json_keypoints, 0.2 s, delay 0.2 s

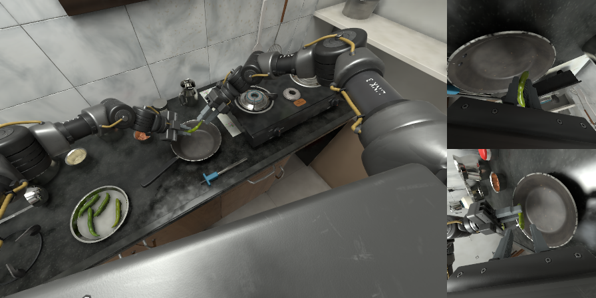R 597 -85 141, -12 75 -65, 12 -64 -76, 36. L 604 -8 82, 14 -65 -74, 87 -28 41, 14. Base. Head -17 58. Camera 116 -20 681, 51 -15 -85, -29 -96 0
{"right": {"points": [611.3, -174.5, 219.0, 593.7, -66.7, 161.9, 600.5, -102.6, 119.5]}, "left": {"points": [586.2, 70.3, 171.7, 618.1, -12.7, 89.5, 589.0, -3.3, 75.5]}, "base": [0.0, 0.0, 0.000], "head": [-0.297, 1.013]}

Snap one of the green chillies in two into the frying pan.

{"right": {"points": [604.0, -146.0, 193.0, 589.4, -40.0, 133.8, 594.4, -69.7, 97.9]}, "left": {"points": [586.1, 70.0, 171.8, 616.4, -12.4, 88.6, 590.7, -4.2, 76.4]}, "base": [0.2, 0.0, 0.000]}
